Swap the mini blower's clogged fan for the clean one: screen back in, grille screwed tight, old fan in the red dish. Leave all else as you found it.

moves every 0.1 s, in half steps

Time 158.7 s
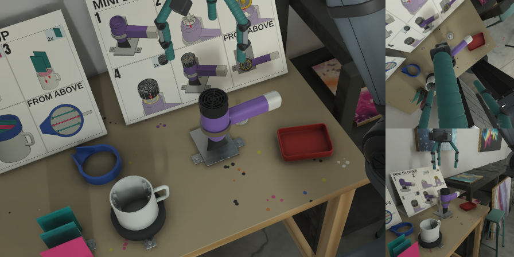C552 R488658418500600500593500537128e531585376

R500500500500500500460
R500504500500514500460
R501512497500538500460
R500520496500562500460
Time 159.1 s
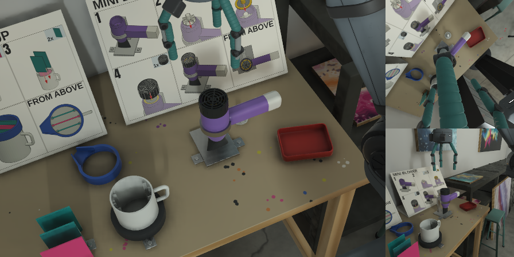C552 R488659418500600500597500524114e530584376

R500526496500580500460
R499530494500590500500
R501530493502594499500
R501528493502594499500
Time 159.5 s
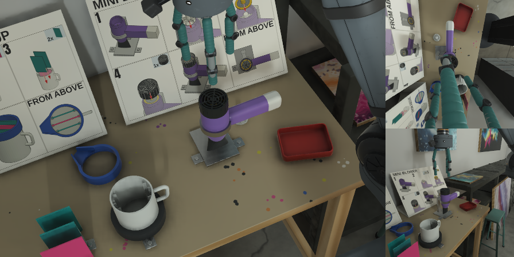C552 R488667416500600500587500451075e529584375

R501528493500594500500
R499530494500594500500
R499530494502594499500
R499528494502592499500
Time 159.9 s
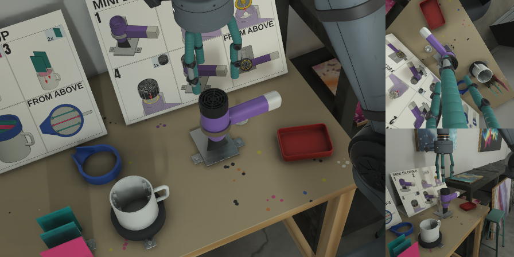C552 R488673415500600500533500405075e527584374

R501528493500590500500
R502524495500578500500
R501518497502558499500
R499510498502534499500
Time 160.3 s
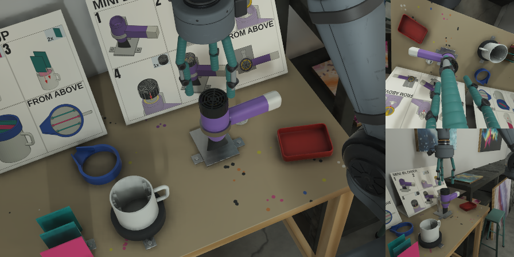C552 R488678414501600500480500402075e525584374

R499504498500514500500
hold
hold
R500502500500502500500
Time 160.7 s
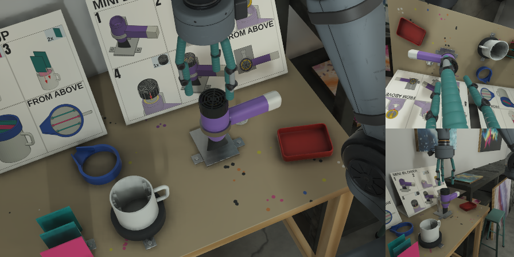C552 R488678414500600500477500403075e525584374

R500518500500514500500
R500534500500528500500
R500544500500538500500
R501546502503540501500
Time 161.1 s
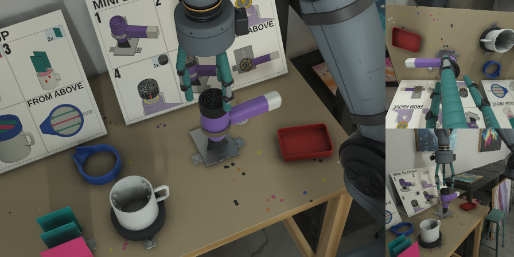C552 R488686414500600499455500411075e523585375

R500542500503536501500
R500532500500530500460
R500518500500518500460
R500506500500506500460
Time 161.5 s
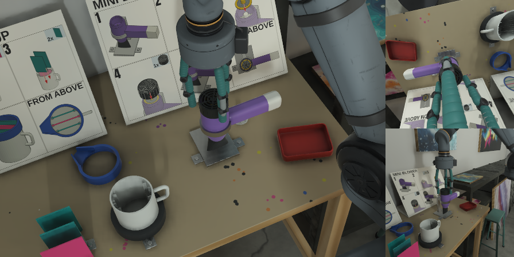C552 R488692414500600500439500420065e521587377

R500500500500500500460
R500498500500498500460
R500498500500498500490
R500498500500500500490
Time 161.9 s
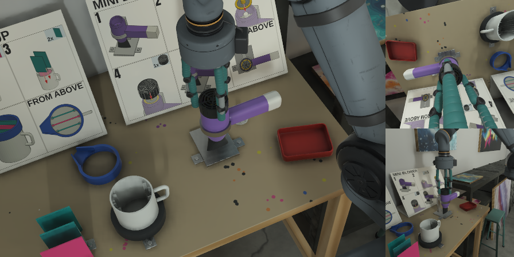C552 R488692414500600499440500420057e521587377

R500498500500500500490
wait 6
R500496500500452500500
R500496500501406502500
R500496500501392502500
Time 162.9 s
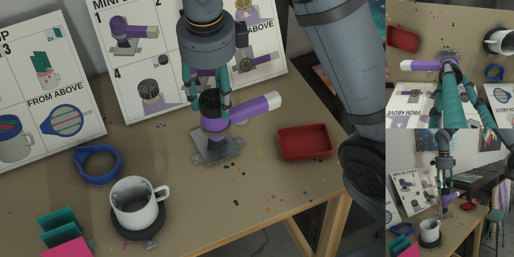C552 R488692414500600500461500408057e522587377

R500496500500392500500
R500496500500390500500
R500496500498390501500
R500496500498392501500
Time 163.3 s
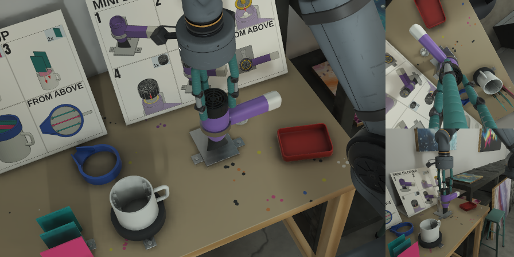C552 R488692414501600500552500414057e523587378

R500496500498394501500
R500496500498394501500
R500496500498392501500
R500496500498392501500
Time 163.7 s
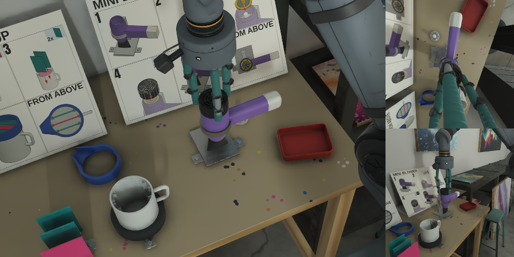C552 R488692414500600501598500480057e525588378

R500496500498392501500
R500496500497392499500
R500496500497392499500
R500496500497392499500
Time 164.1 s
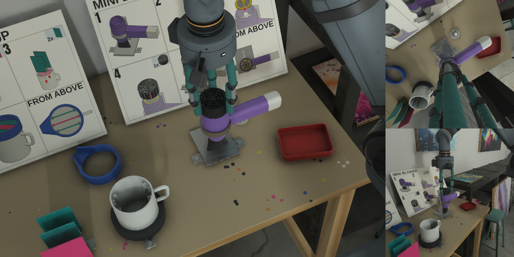C552 R488692414500600501581500559057e526588379

R500496500497392499500
R500496500497392499500
R500496500499392498500
R500496500499392498500
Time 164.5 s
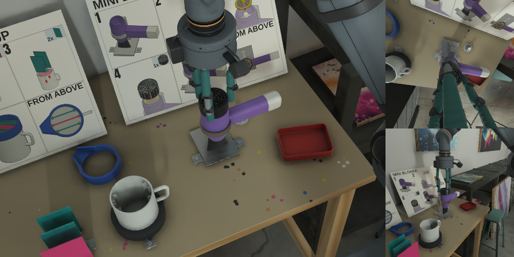C552 R488692414499600501510499599057e528589380

R500498500499394498500
R500498500499394498500
R500498500499392498500
R500498500499390498500
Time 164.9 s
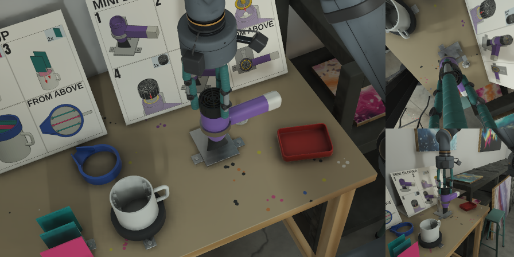C552 R488692414499600500434499575057e529590380

R500498500499392498500
R500498500499392498500
R500498500499400498510
R500498500499440498509
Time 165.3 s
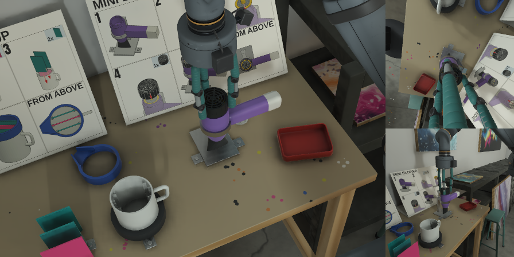C552 R488692414499600500401499512057e529590381

R500498500499480498500
hold
R502500499502506499500
R502500499502542499500
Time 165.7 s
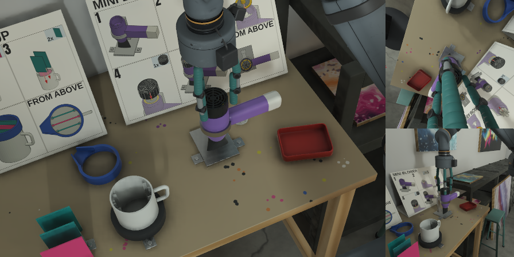C552 R488691414500600500400500496066e529590381

R500500500500580500500
R500500500500596500500e504504503
R500500500500598500500
R503500501500598500500
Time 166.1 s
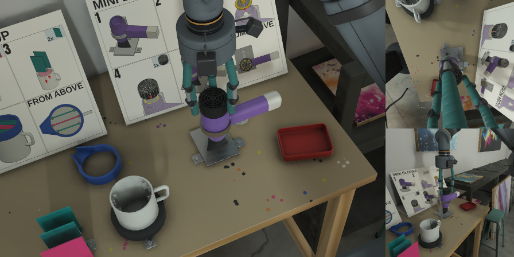C552 R488691414500600500420500560066e529591381

R500500500500598500500
R498500501500598500500
R500500500500598500500
R502500499500598500500
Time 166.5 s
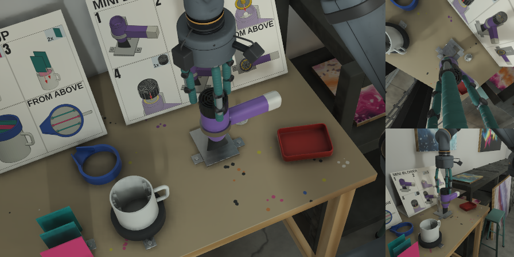C552 R488691414499600500483500599066e529590381

R500500500500598500500
R499500498502598499500
R499500498502598499500
R500500500500598500500
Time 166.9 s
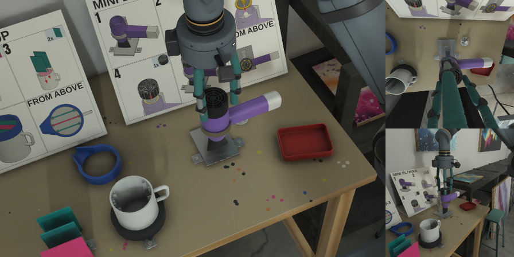C552 R488691414500600501555500583066e528589380

R501500502500596500500
R500500500500598500500
R500500500500598500500
R500500500500598500500
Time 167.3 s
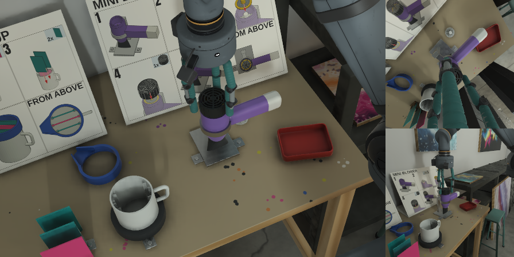C552 R488691414500600500597500523066e526588380

R500500500502598499500
R499500498502598499500
R500500500500590500460
R500500500500556500460
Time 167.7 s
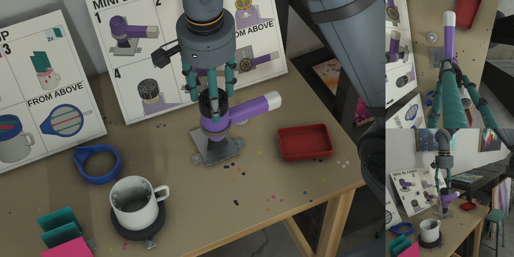C552 R488691414500600500591500458066e525588379

R500500500500518500460
R500500500500500500460
R500500500500498500490
R500500500502500499490
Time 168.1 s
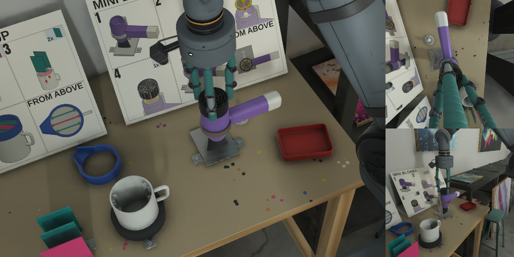C552 R488691414500600500583500444057e525588379

R500500500500500500490
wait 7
R500502500
hold
hold
R500502500500456500500
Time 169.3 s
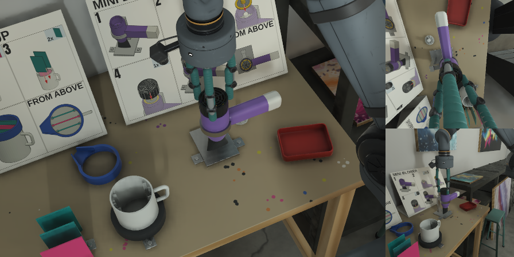C552 R488691414500600500583500444057e525588379

R500502500500414500500
R500502500500400500500
R500502500500400500500
R500502500500398500500
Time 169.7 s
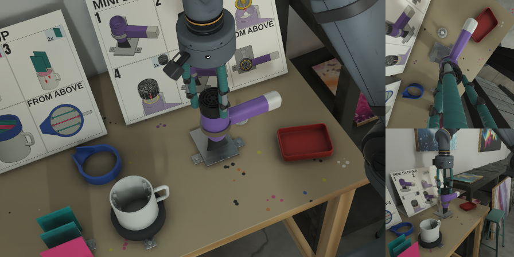C552 R488691414500600501599500512057e526588379

R500502500500398500500
R500502500500398500500
R500502500500400500500
R500500500498400501500
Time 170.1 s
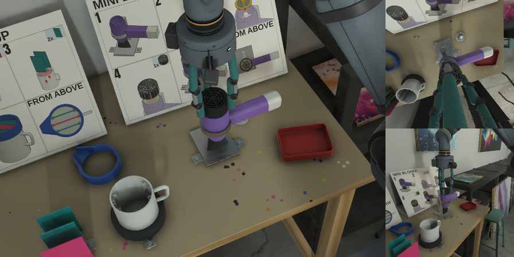C552 R488691414500600501563499578057e527589379

R500500500498398501500
R500502500500398500500
R500502500500400500500
R500500500497400499500
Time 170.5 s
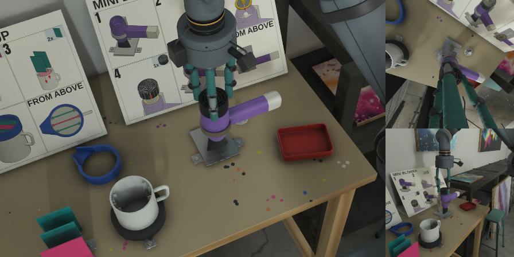C552 R488691414499600501490499600057e528589380

R498500501499400498500
R498502501500400500500
R498502501498400501500
R498500501499400498500
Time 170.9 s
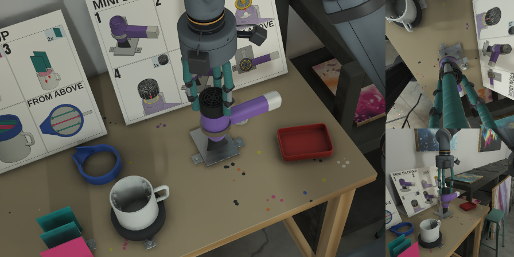C552 R488691414499600500430499571057e529590380

R498500501499400498500
R500500500499400498500
R500502500499408498510
R500502500499442498509
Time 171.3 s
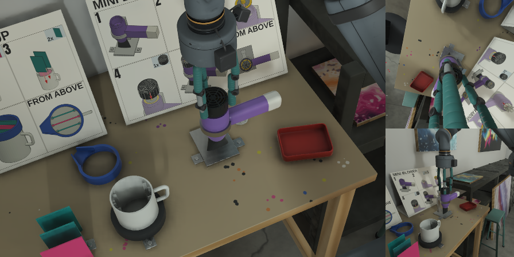C552 R488691414499600500400499495058e530590381

R498500501500480500500
hold
R502500499500508500500
R502500499499546498500
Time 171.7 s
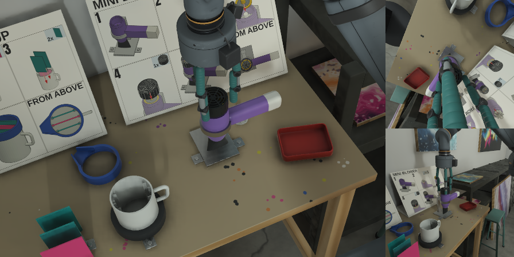C552 R488691414499600500401499488066e530591381

R500500500500586500500
R498500501500604500500
R500500500500608500500
R500500500500608500500
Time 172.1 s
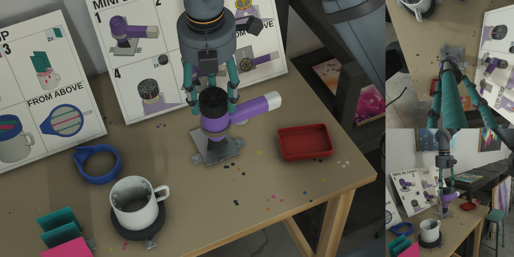C552 R488691414499600500419500558066e529590381

R500500500500606500500
R500500500500606500500
R500500500502606499500e499500498
R500500500502606499500
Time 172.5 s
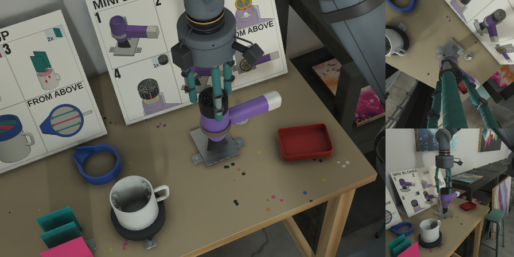C552 R488691414499600500487499599066e528589380

R500500500500606500500
R500500500500606500500
R500500500500606500500
R500500500500608500500
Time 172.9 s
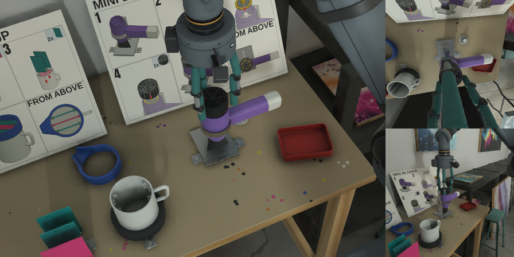C552 R488691414500600500564500577066e527589380

R500500500500608500500
R500500500500606500500
R499500498502606499500
R500500500502606499500
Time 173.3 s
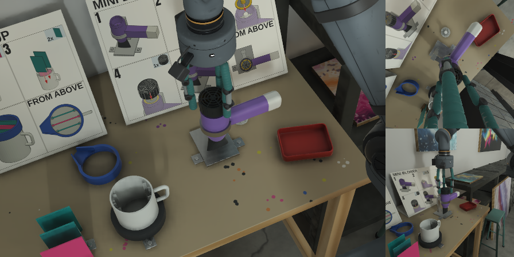C552 R488691414500600500600500505066e526588379

R500500500500598500460
R500500500500560500460
R500500500500520500460
R500500500500502500460
